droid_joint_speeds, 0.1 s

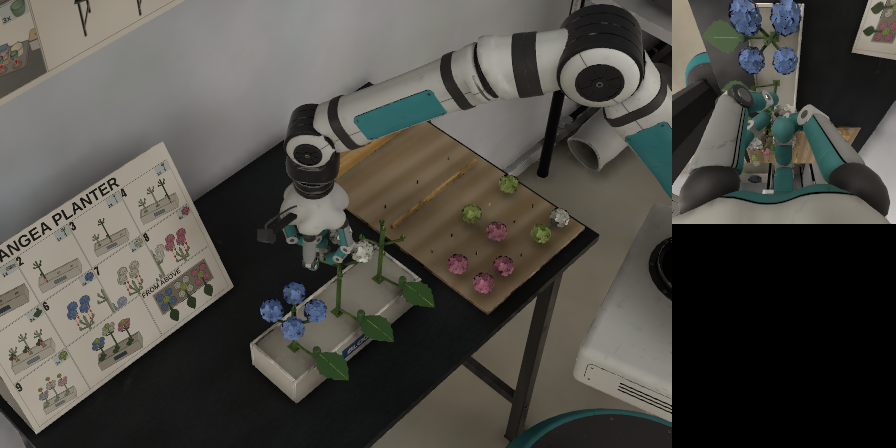R joints -21 31 92 0 57 90, 597 206 232, 0 0 -100, 36 -93 0, 34, tips 0 -24 147, -11 5 125, 16 23 147, 12 -18 99, -24 -9 147. Torso joints 672. Base. Camera 37 1121 1545, 32 -56 -76, -87 -49 0

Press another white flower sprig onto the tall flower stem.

[0.00, 0.00, 0.00, 0.00, 0.00, 0.00, 0.81, 0.000, 0.000, 0.000, 0.000, 0.000, 0.000, 0.000, 0.000, 0.000, 0.000, 0.000, 0.000, 0.000, 0.000, 0.000, 0.000, 0.000, 0.000, 0.00]
